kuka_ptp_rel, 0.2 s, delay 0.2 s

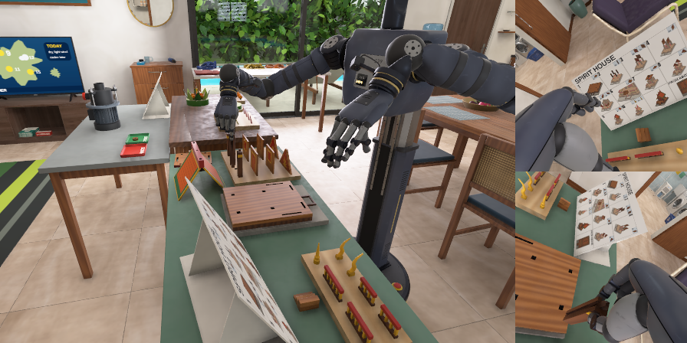R joints 48 41 -38 95 72 -77 -21, 570 -188 268, 0 0 -100, 56 83 0, 6, tips 15 31 124, 16 59 125, 6 45 63, -11 43 56, -22 42 51. L joints 73 67 -60 111 65 -78 42, 549 320 382, 0 0 -100, -100 0 0, 96, tips 15 12 123, 21 -106 124, 4 -106 125, -13 -107 122, -28 -104 102. Torso joints 763. Base. Camera 1028 725 632, -47 -76 -44, -85 52 1

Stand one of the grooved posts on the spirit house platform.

R: PTP_REL {A1 -0.22, A2 -3.32, A3 -1.61, A4 -6.20, A5 1.22, A6 0.92, A7 -8.69}
R: GRIP(0.0)
L: PTP_REL {A1 0.01, A2 0.01, A3 0.00, A4 0.06, A5 -0.01, A6 -0.02, A7 0.04}
